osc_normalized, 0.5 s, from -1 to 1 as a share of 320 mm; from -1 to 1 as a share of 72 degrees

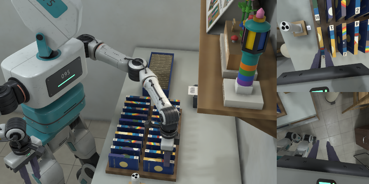R 269 -350 181, 0 0 -100, 0 -100 0, 32. L 612 57 94, 1 0 -100, -41 91 -1, 14. Base. Camera 1031 -767 1191, -44 65 -62, 83 55 -1

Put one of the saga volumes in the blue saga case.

[0.000, 0.000, 0.000, 0.000, 0.000, 0.000, 0.50, 0.001, -0.001, 0.193, 0.000, 0.000, 0.000, 1.00, 0.000, 0.000, 0.000]
